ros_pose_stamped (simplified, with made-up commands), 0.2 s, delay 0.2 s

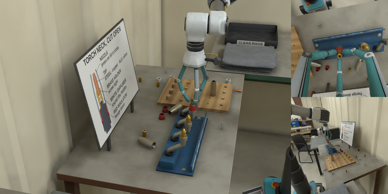R 485 188 167, 0 0 -100, 69 72 0, 20, tips 0 -16 199, 14 8 200, -14 8 200. Base. Camera 394 1449 869, 18 -86 -48, -98 -20 -2
pose: {position: {x: 0.4848, y: 0.1883, z: 0.1671}, orientation: {x: 0.374, y: 0.927, z: 0.001, w: 0.001}}
gripper: {position: 0.0196}
thumb: {thumb_x: 0.0000, thumb_y: -0.0161, thumb_z: 0.1992}
index: {index_x: 0.0137, index_y: 0.0078, index_z: 0.1997}
middle: {middle_x: -0.0144, middle_y: 0.0085, middle_z: 0.1998}
base: {forward: 0.0000, left: 0.0000, turn_left: 0.000}

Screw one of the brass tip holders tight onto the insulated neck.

pose: {position: {x: 0.4846, y: 0.1889, z: 0.1675}, orientation: {x: -0.202, y: 0.979, z: 0.002, w: 0.000}}
gripper: {position: 0.0195}
thumb: {thumb_x: 0.0000, thumb_y: -0.0157, thumb_z: 0.1991}
index: {index_x: 0.0139, index_y: 0.0078, index_z: 0.1997}
middle: {middle_x: -0.0145, middle_y: 0.0085, middle_z: 0.1997}
